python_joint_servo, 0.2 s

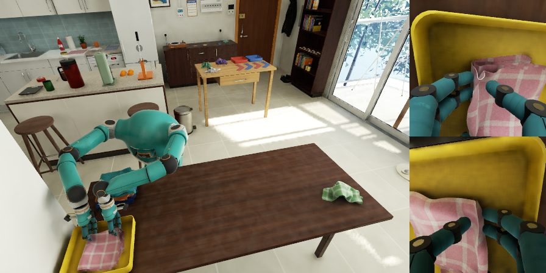R joints 126 38 -85 61 93 -76 -152, 686 -34 41, 22 8 -97, -89 -39 -24, 14, tips 0 -18 145, 12 14 146, -12 14 146. L joints 127 43 -85 75 -93 85 84, 643 69 43, 21 10 -97, 89 39 23, 15, tips 0 19 145, 12 -13 146, -12 -12 146. Torso joints 314. Base. Camera 1096 635 959, -80 -19 -58, -20 98 -5
right.servo_j([2.199, 0.664, -1.479, 1.071, 1.623, -1.319, -2.651])
right.gripper.move(0.014)
right.move_thumb(0.000, -0.018, 0.145)
right.move_index(0.012, 0.014, 0.146)
right.move_middle(-0.012, 0.014, 0.146)
left.servo_j([2.209, 0.746, -1.483, 1.312, -1.620, 1.480, 1.468])
left.gripper.move(0.015)
left.move_thumb(0.000, 0.019, 0.145)
left.move_index(0.012, -0.013, 0.146)
left.move_middle(-0.012, -0.012, 0.146)
torso.move(0.314)
base.move(0.000, 0.000, 0.000)

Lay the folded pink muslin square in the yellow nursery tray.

right.servo_j([2.202, 0.654, -1.477, 1.050, 1.632, -1.334, -2.659])
right.gripper.move(0.031)
right.move_thumb(0.000, -0.025, 0.146)
right.move_index(0.012, 0.023, 0.147)
right.move_middle(-0.012, 0.023, 0.147)
left.servo_j([2.209, 0.749, -1.475, 1.302, -1.605, 1.487, 1.450])
left.gripper.move(0.031)
left.move_thumb(0.000, 0.024, 0.146)
left.move_index(0.012, -0.024, 0.146)
left.move_middle(-0.012, -0.024, 0.146)
